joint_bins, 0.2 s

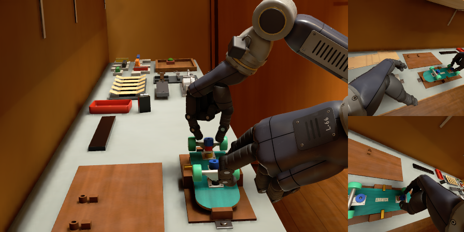R joints -55 29 53 106 -35 -85 11, 499 -162 68, 0 0 -100, 93 -37 0, 13, tips 15 27 125, 15 67 126, 7 44 73, -10 40 64, -22 39 59. L joints -64 -12 81 125 50 -79 22, 411 154 121, 10 -70 -71, -99 -14 0, 92, tips 15 7 124, 24 -100 125, 7 -100 126, -10 -40 66, -22 -39 59. Torso joints 559. Base. Camera 466 702 331, 11 -96 -26, -99 -10 -3

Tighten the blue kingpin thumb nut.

155 125 131 132 197 120 30 35 128 128 128 128 128 128 128 128 128 128 128 129 128 128 128 129 127 127 128 128 129 128 246 128 128 128 128 128 128 128 128 128 128 128 128 128 128 128 129 128 128 128
